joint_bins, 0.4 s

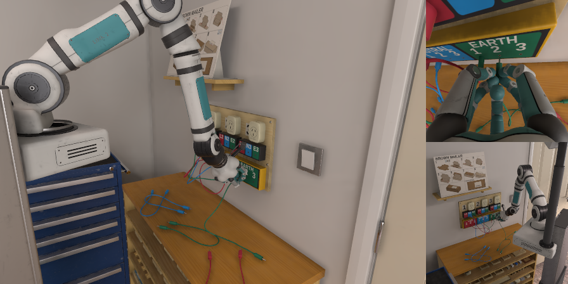R joints 36 48 118 137 35 1, 584 -258 195, 72 -3 -70, -69 -17 -70, 17, tips 0 -18 147, 18 -6 146, 9 6 144, 12 -17 93, -3 -3 141. Torso joints 942. Camera -250 -697 593, 81 53 -26, 55 -84 2

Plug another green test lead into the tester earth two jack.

127 129 123 126 125 132 24 128 128 128 128 128 128 128 128 128 128 128 128 128 128 128 128
